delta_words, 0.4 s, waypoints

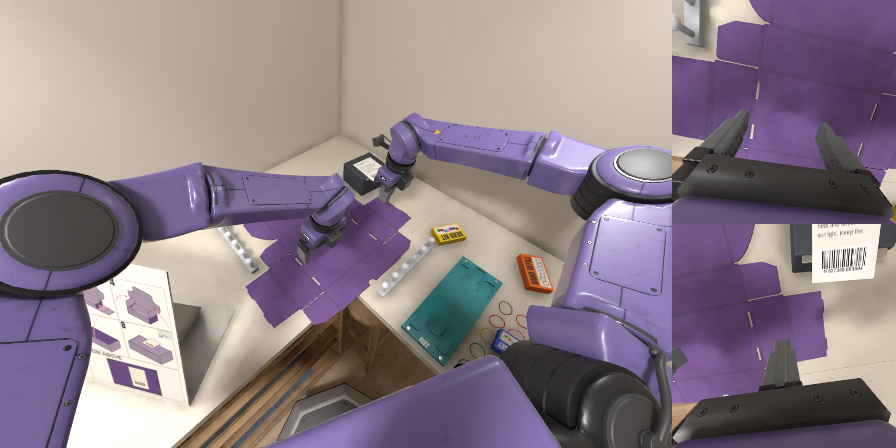R 139 490 510, -11 99 12, 75 0 66, 0. L -41 522 361, -14 98 15, 75 0 67, 94. Base. Head -18 50. Camera 591, 0 77 64, 100 0 0

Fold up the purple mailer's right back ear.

R left 27 down 47 away 62 tipaway 1 L right 1 down 19 away 7 tipaway 1 B500500500 E500500
